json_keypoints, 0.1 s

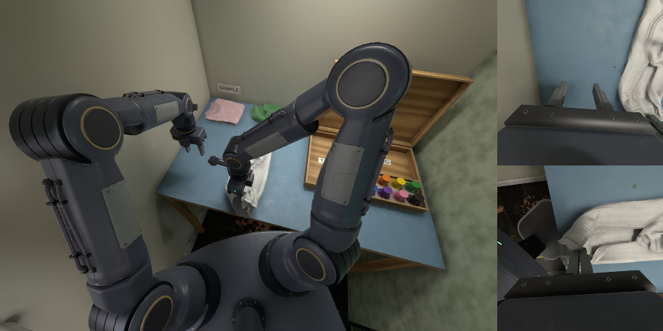R 328 -65 87, -3 2 -100, 86 -50 -3, 3. L 526 69 122, 0 0 -100, -50 -86 0, 49. Base. Head -15 57. Camera 41 -18 705, 52 -14 -84, -26 -97 0
{"right": {"points": [331.5, -66.5, 206.9, 318.5, -58.8, 87.3, 337.9, -70.2, 86.6]}, "left": {"points": [526.4, 68.9, 241.8, 508.9, 39.1, 121.8, 543.9, 99.1, 121.8]}, "base": [0.0, 0.0, 0.000], "head": [-0.261, 0.995]}

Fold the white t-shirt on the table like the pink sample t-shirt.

{"right": {"points": [358.1, -81.1, 229.5, 341.2, -71.7, 110.6, 358.7, -81.9, 109.0]}, "left": {"points": [526.4, 69.0, 241.7, 508.9, 39.3, 121.6, 543.9, 99.2, 121.8]}, "head": [-0.259, 0.995]}
